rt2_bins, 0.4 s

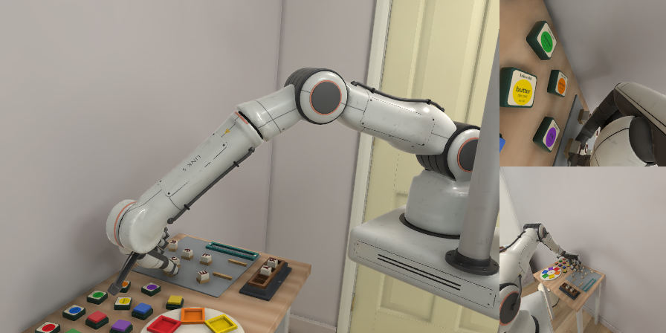R 528 422 832, 3 -73 -68, 100 5 0, 5, tips 21 47 177, 22 85 179, 9 62 97, -14 57 87, -30 57 78. Base. Camera -256 968 1326, 67 -70 -24, -71 -70 6

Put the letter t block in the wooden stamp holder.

0 128 128 139 128 128 128 255 128 128 128 128 128 128 128 128 124 127 129 124 127 129 125 128 128 128
